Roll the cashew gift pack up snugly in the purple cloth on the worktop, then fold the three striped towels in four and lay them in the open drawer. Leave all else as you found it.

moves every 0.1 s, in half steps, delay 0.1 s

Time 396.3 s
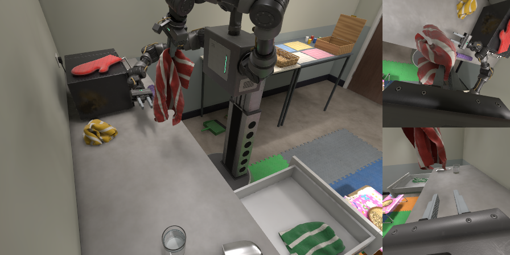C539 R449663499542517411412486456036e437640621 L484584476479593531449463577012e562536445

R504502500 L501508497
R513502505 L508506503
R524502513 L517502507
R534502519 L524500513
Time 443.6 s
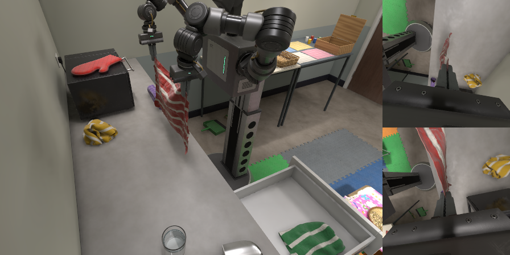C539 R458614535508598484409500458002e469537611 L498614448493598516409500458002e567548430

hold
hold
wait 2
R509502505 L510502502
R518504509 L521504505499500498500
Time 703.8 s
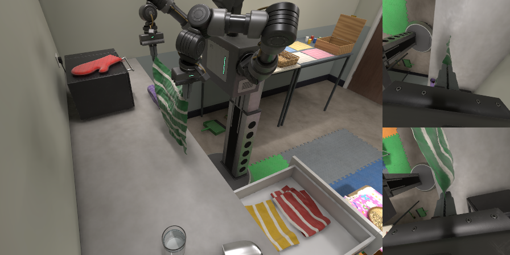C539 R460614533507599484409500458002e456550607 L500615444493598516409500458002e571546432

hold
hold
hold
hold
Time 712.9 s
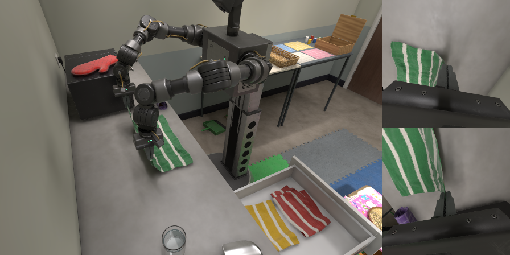C539 R418674516497600496409496458002e448586573 L462673420495600500409496458002e525585429

R538502523495500513500e488474544 L541502524491500513500
R540504523495500516500e490478538 L541504524491500513500
R540506523495500516500 L540506523492500515500
R541506520493500517500 L539508521492500515500
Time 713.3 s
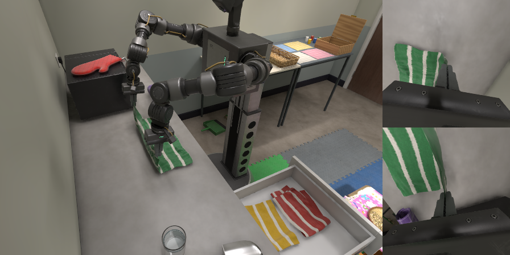C539 R426674521486599493410484459002e445581581 L470674426486599494411484458002e536584421

R541508520493500517500 L540510518493502517500
R540510518493500517500 L540512518493502517500
R538512519492500515500 L540512518493500517500
R540514518492500515500 L538514519493500517500
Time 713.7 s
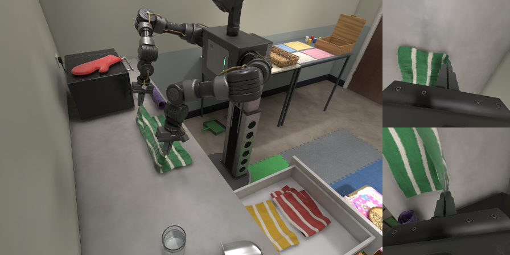C539 R434676525474596488413471460002e444580586 L478676429474596488413472460002e547586415

R538520519494500514500 L536518518494500514500
R536524518496500511500 L536522518495500512500
R535526516495500509500e505508479 L535526516495500509500
R534528514495500509500 L534528514495500509500
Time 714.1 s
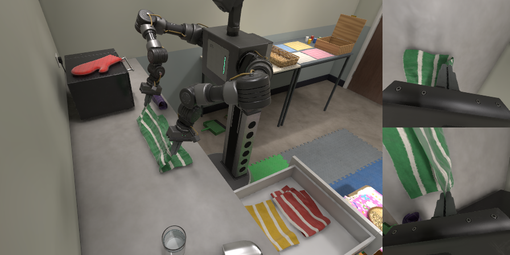C539 R442680529466593484416462461002e443581585 L486680433465592484416462461002e554589412

R532528515495500509500 L534528514495500509500
R532530515497500508500 L533530517495500509500e519534488
R530532516497500508500 L529532514497500508500e516548488
R529536513497500508500 L527536514496500506500
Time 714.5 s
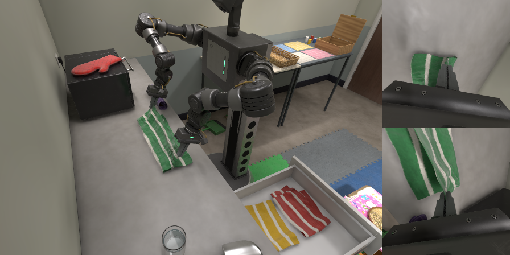C539 R447685531461590482418457462002e444584580 L492685435460590482418456462002e558594409

R526536512497500508500 L526536512496500506500
R526540512497500508500 L526538512497500508500
R523538511496498506500 L526538512497500508500
R521538512496500506500 L526540512496500506500
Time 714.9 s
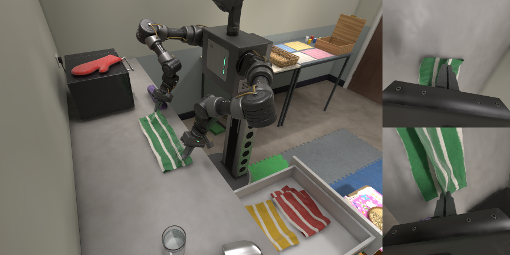C539 R453693534456587480421451463002e446590573 L497693438456587480421451463002e560603407

R518534509498500505500 L521536510496500506500
R512530507498500505500 L515530508
R509524505 L512522505499500503500
R506516504499500503500 L509516505499500503500
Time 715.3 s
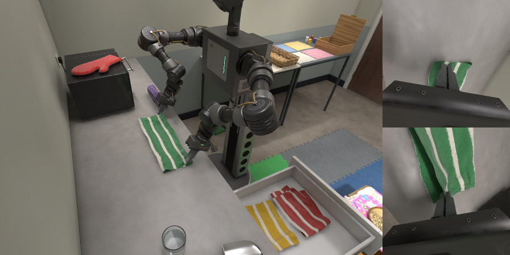C539 R456699535453586478422448464002e448597566 L501700440453585478423448464002e563610407

R504508503499500503500 L506508504
hold
R500500500
hold
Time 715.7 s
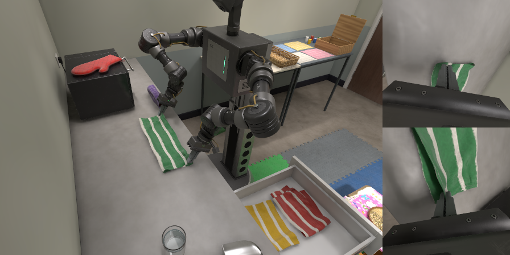C539 R457702536452585478423447464002e449600564 L502702440452585478423447464002e564612406

hold
hold
R500500500500500500522 L500500500500500500522
hold
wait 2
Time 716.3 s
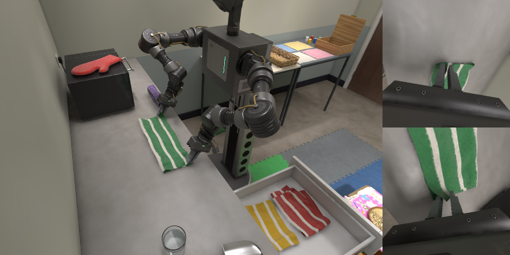C539 R457702536452585478423447464024e449600564 L502702440452585478423447464016e564612406

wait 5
R500498504 L501498497
R497498508 L504498494
R495498512 L505498488
R492498515e495490512 L506496486
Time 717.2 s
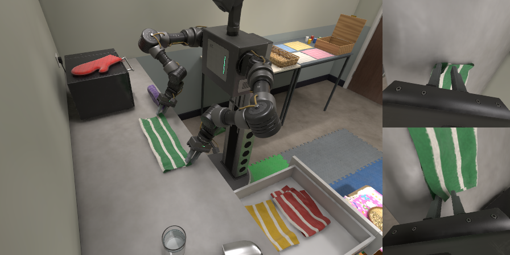C539 R457702536452585478423447464024e449600565 L503702440452585478423447464024e565612406

R492494520e495490512 L509494482
R493490521e494486514 L510490484
R495484516e494484514 L509484487
R499478512 L508478494
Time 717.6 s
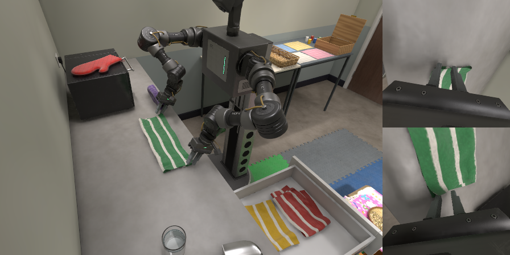C539 R456701539452585478423447464024e448598567 L504701437452585478423447464024e571612405

R500472509 L506474495
R502474508 L507474496
R501476506 L504476496
R500480504 L504478496
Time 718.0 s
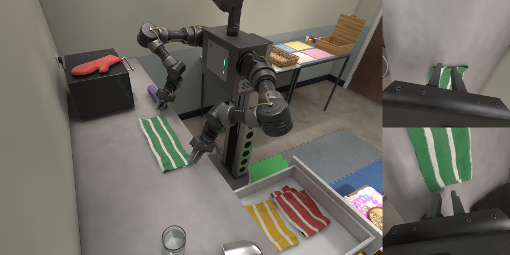C539 R455696542452585478423447464024e448593569 L506697435452585478423447464024e574609405

R500486504 L504484498
R499490503 L502490499
R501494502 L500494500
hold
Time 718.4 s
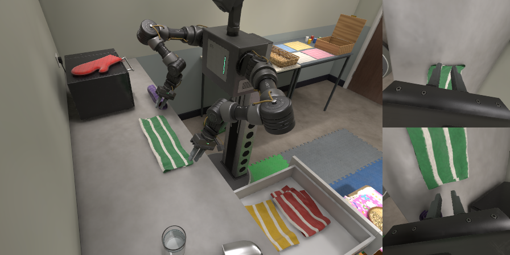C539 R455693543452585478423447464024e448590570 L506693435452585478423447464024e575607405

hold
R500500500
hold
R501496502 L499498503499502498540
R502492504501498497500 L496492504500506496540
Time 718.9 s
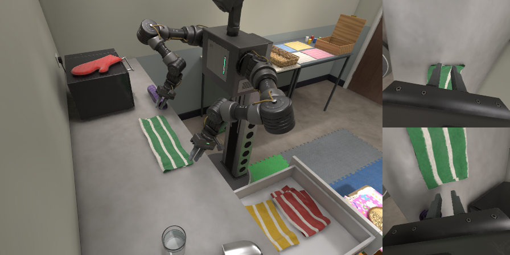C539 R455692543452585478423447464024e448590570 L506692435452585478423447464024e575607405

R503484505504496494500 L493486508498512492540e479474503
R504478507507496492500 L488480512498516487540e470466506
R503470510509494491500 L485474519498520483540
R505462511510492488500 L481468520499524480538
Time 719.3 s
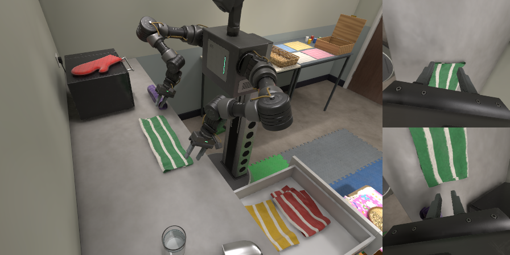C539 R456689543455587479422450461024e447586574 L505690436455587480418451470063e572603405

R506456513509492487500 L479464521497526477500
R507456514511492486500 L480462523497528475500
R507458514511490486500 L480462523497528477500
R505458515511490486500 L478464524497528477500
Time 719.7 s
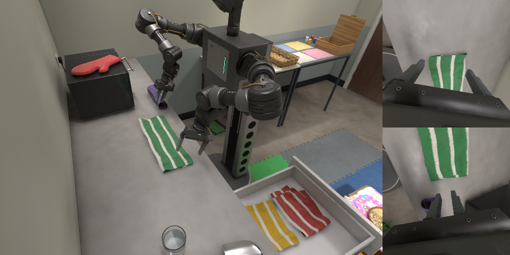C539 R457681546464592483421460454024e445578584 L501683440466593486408464486101e562594408

R504460522511490486500 L477470527497530479500
R503466534510488488500 L473478531498532483500
R502470544508488489500e497472566 L469486537497534486500
R498474550508486489500e497476571 L467492541498534487500
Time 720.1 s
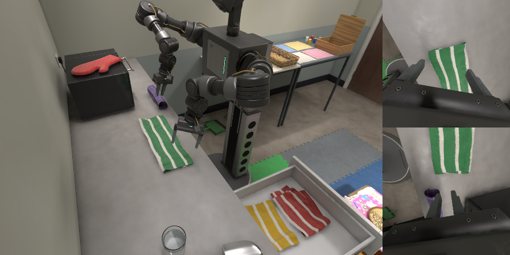C539 R458674549472595487421470447024e444571596 L497678445476596490403476504101e553587413

R497474553508486489500 L466494544497536490500
R498476555508486489500 L467496541497534490500
R499474552508486489500 L467496541497536490500e446484535
R499474552508486489500 L468494540499536489500
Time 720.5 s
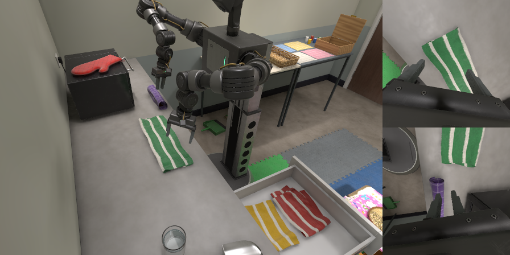C539 R458668561482598490425480437024e444567610 L490676454483598493406486531101e541584418

R498474555509486491500 L467494541499536489500
R497476557507486492500 L467496541499534489500
R496482560507486492500 L466500544497536490500
R494486565507486492500 L462504545500536491500
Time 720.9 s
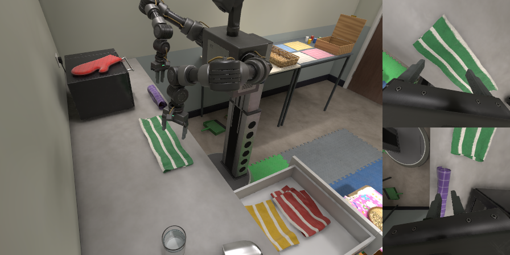C539 R457663571489599494431488429024e445565625 L483675462489599496415493553101e531582425

R494490570505484493500e514504578 L461508548501536493500
R494492570504484494500e517506583 L461512548501536493500
R494494570504484494500e518512582 L463512547501538493500
R495494572505484493500e521516579 L462512545501536493500
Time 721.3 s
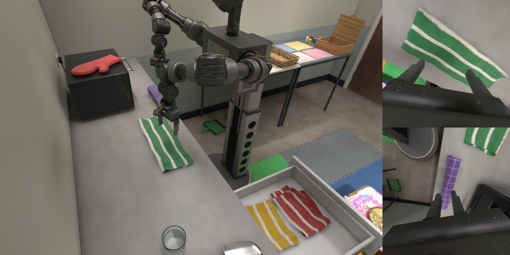C539 R456661585494600497439494421024e448566641 L476676471494600498431497573101e520582434

R495494567504486494500e524516571 L463510543502534495500
R495496558504488496500 L468510538502530495500
R495496545503490496500 L477508529501522497500
R499496534503492496500 L484506521501516497500
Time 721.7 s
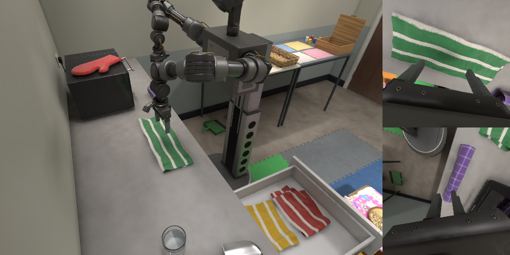C539 R455660598498600499446498416024e452569656 L469679480498600500450499587101e512584443

R499498521 L490502512501510497500
R500498509502498499500 L496500504
L498500501500502500500
hold
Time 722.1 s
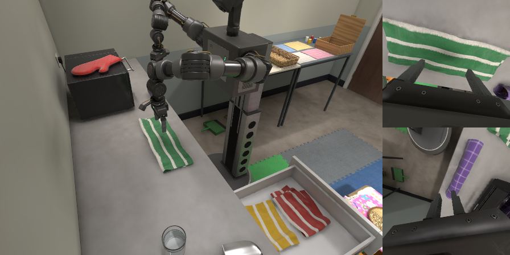C539 R455660603500600500450500414024e454571661 L466679483500600500458500591101e509584447

hold
hold
hold
L500506500
L502514499
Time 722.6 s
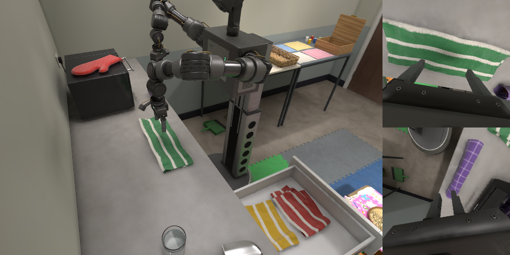C539 R455659603500600500450500413024e454571661 L466679483500600500458500591101e509584447

L502524499
L502532499
L500542500
L500548500
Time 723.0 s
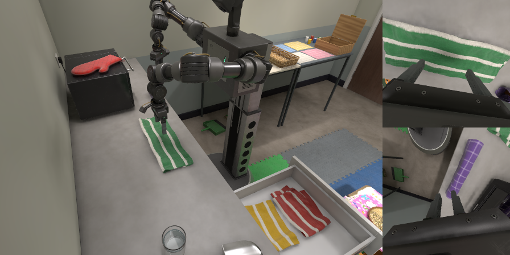C539 R455659603500600500450500413024e454571661 L466684483500600500458500591101e508587446

L501550502e490528503
L501550502
L501550502
L501550502
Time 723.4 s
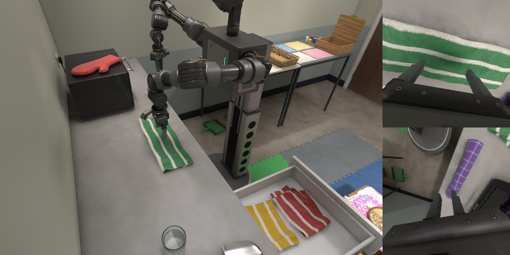C539 R455659603500600500450500413024e454571661 L466693483500600500458500591101e506593447

L502544499
L502538499
L500528500
L501520502
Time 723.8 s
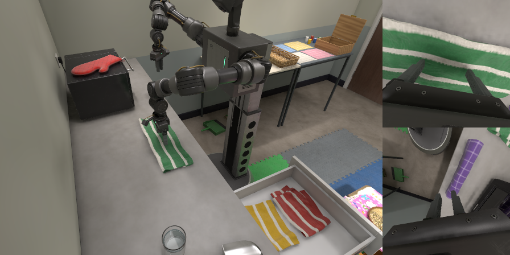C539 R455659603500600500450500413024e454571661 L466702483500600500458500591101e504600447

hold
L500502500
hold
hold
L500502500
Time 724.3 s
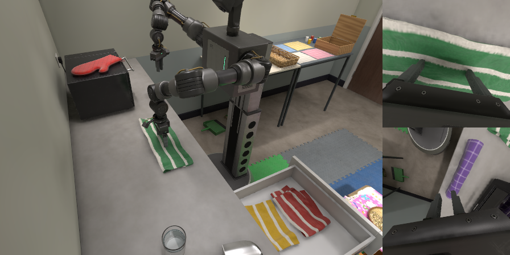C539 R455659603500600500450500413024e454571661 L466705483500600500458500591101e504602448

L500504500
L500506500
L502506499
L502506499
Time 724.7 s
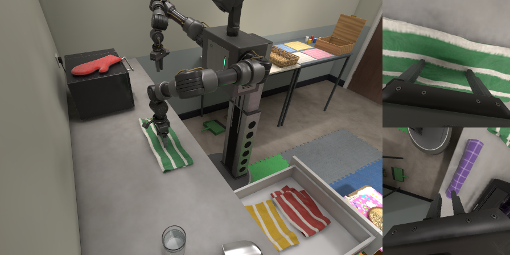C539 R455659603500600500450500413024e454571661 L466706483500600500458500591101e504603448

L500508500
L500506500
hold
hold
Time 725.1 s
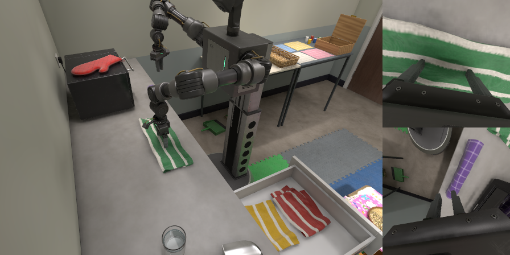C539 R455659603500600500450500413024e454571661 L466707483500600500458500591101e504603448

L500506500500500500492
hold
L500506500500500500492
L500506500500500500492
L502506499500500500492
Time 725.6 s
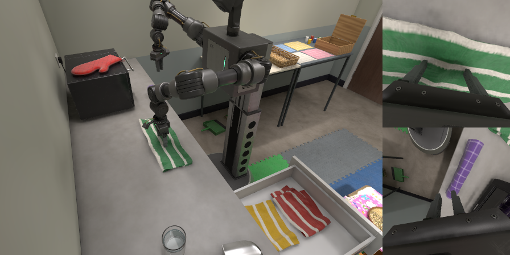C539 R455659603500600500450500413024e454571661 L466707483500600500458500591089e504603448

L502506499500500500492
L502506499500500500492
L500506500500500500492
L500506500500500500492
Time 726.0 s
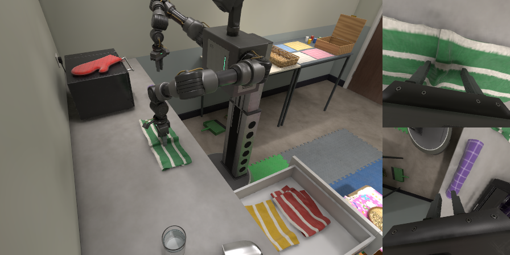C539 R455659603500600500450500413024e454571661 L466707483500600500458500591074e504603447

L500506500499500498492
L500506500499500498492
L501506497500500500492
L501506497500500500492
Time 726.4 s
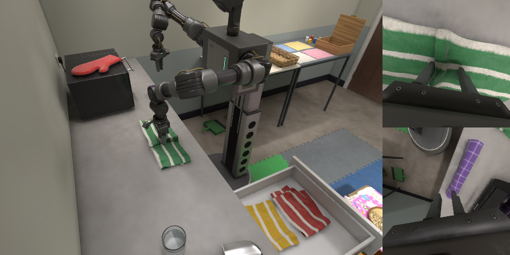C539 R455659603500600500450500413024e454571661 L466707484500600500458500591058e503603448

L501506497500500500492
L502506499500500500492
L502506499500500500492
L500508500499500498492
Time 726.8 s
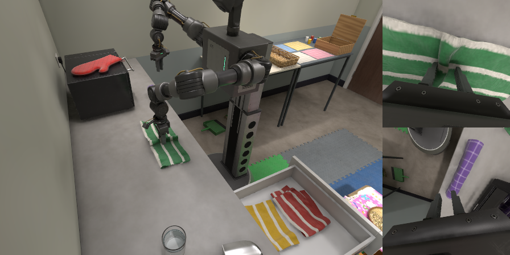C539 R455659603500600500450500413024e454571661 L466707483499600500458500591042e504603447

L500508500499500498492
L502506499500500500492
L501506497500500500492
L501508497500500500492
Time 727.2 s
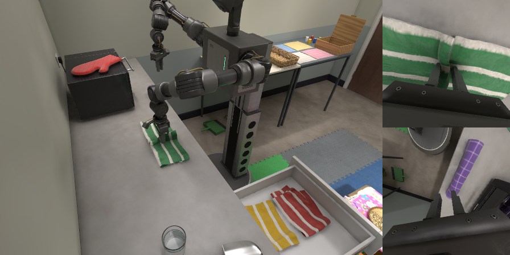C539 R455659603500600500450500413024e454571661 L466707484500600500458500591027e504603448

L501508497499500498492
L502506499499500498492
L502506499499500498493
hold
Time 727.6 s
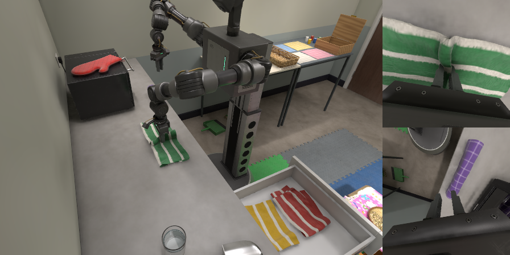C539 R455659603500600500450500413024e454571661 L466706484500600500458500591013e503603448

L501508497500500500497
hold
L502506499500500500497
hold
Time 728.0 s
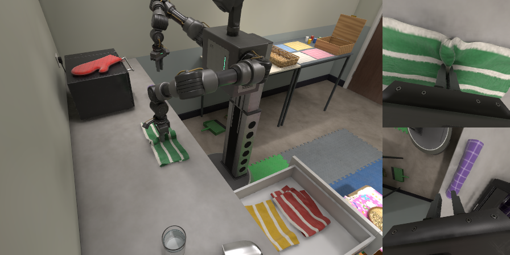C539 R455659603500600500450500413024e454571661 L466707484499600500458500591005e504603448

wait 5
L502508499
hold
hold
hold
L502506499
hold
hold
hold
L502500499
L502494499
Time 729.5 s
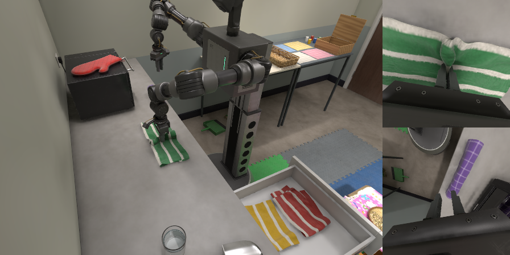C539 R455659603500600500450500413024e454571661 L466706484499600500458500591004e504603448

L499482498
L499472498
L500462500
L501456502
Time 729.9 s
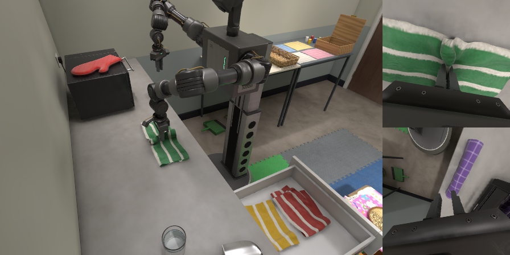C539 R455659603500600500450500413024e454571661 L466703483500600500458500591004e504601447

L500452500
L500452500
L500452500
L500452500
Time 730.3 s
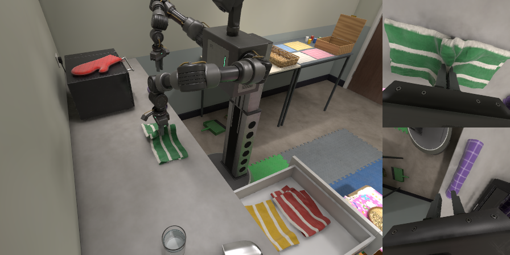C539 R455659603500600500450500413024e454571661 L466693483500600500458500591004e506595446

L500452500501500497500
L500452500
L500454500
L501452497
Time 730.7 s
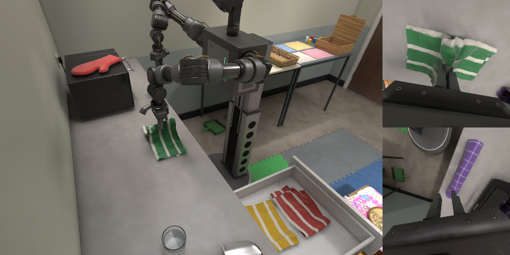C539 R455659603500600500450500413024e454571661 L466684483500600500458500591004e507589446

L502452499e511462504
L500452500
L500454500
L500454500
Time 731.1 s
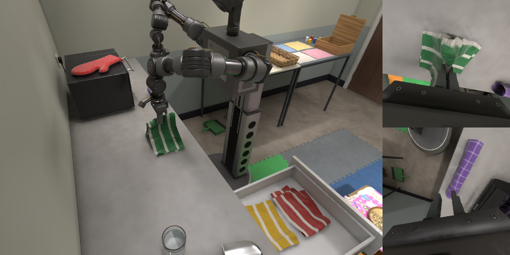C539 R455659603500600500450500413024e454571661 L466674483501600500458500591004e510582447

L500452500
L500452500
L500452500
L500452500
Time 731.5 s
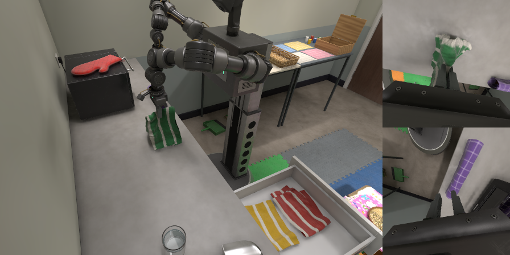C539 R455659603500600500450500413024e454571661 L466665483501600500458500591004e512576447

L500452500
L500452500e513466509
L500458500e514460515
L500464500e515458517
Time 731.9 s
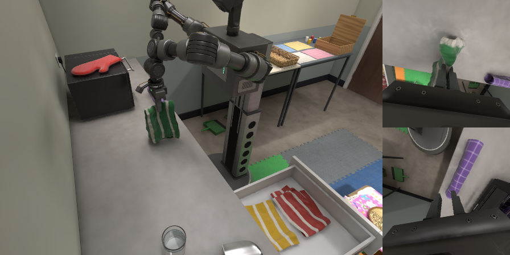C539 R455659603500600500450500413024e454571661 L466655483501600500458500591004e514570448

L500474500e512470514
L500482500
hold
L499496498
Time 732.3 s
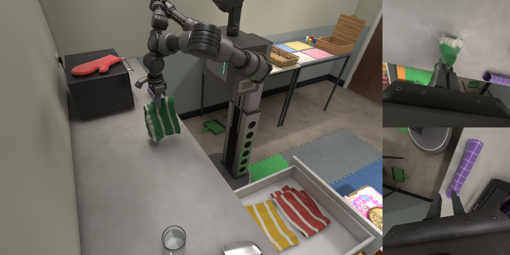C539 R455659603500600500450500413024e454571661 L466651483501600500458500591004e517564451

hold
hold
hold
hold
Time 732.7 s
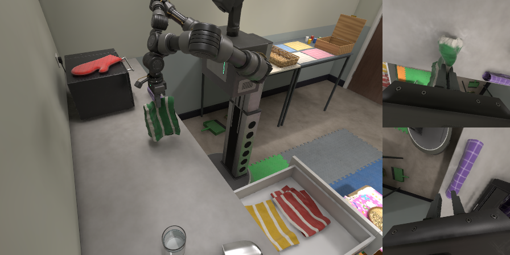C539 R455659603500600500450500413024e454571661 L466650483501600500458500591004e517563451

hold
hold
hold
hold
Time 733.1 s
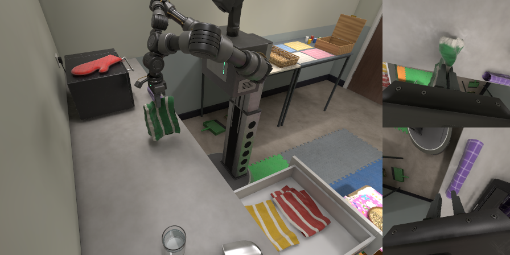C539 R455659603500600500450500413024e454571661 L466650483501600500458500591004e517563451

hold
hold
hold
hold
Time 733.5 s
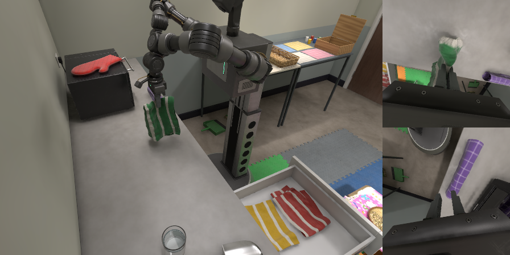C539 R455659603500600500450500413024e454571661 L466650483501600500458500591004e517563451

hold
hold
hold
hold
